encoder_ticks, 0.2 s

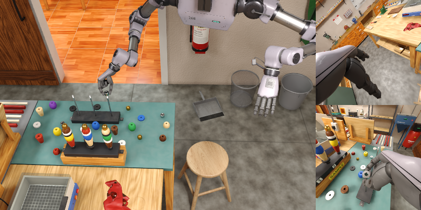R joints -30 38 115 -6 -57 113, 380 -466 229, 46 22 -86, 32 -95 -8, 10, tips 15 30 124, 22 63 125, 5 45 63, -12 43 55, -28 40 51. L joints 4 74 125 -122 71 -144, 418 341 434, 0 0 -100, -100 0 0, 96, tips 15 12 123, 26 -105 124, 5 -106 125, -16 -106 122, -40 -102 103. Torso joints 801. Base. Camera 1455 284 1482, -63 -26 -73, -34 94 -5
1709,2476,3360,1979,1397,3330,10,15,30,124,22,63,125,5,45,63,-12,43,55,-28,40,51,2089,2892,3473,659,2860,407,96,15,12,123,26,-105,124,5,-106,125,-16,-106,122,-40,-102,103,801,0,0,2048

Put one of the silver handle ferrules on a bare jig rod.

1714,2467,3348,1974,1406,3324,0,18,44,120,21,50,121,5,45,63,-12,43,55,-27,39,52,2089,2892,3472,659,2860,407,96,15,12,123,26,-105,124,5,-106,125,-16,-106,122,-40,-102,103,801,0,0,2048
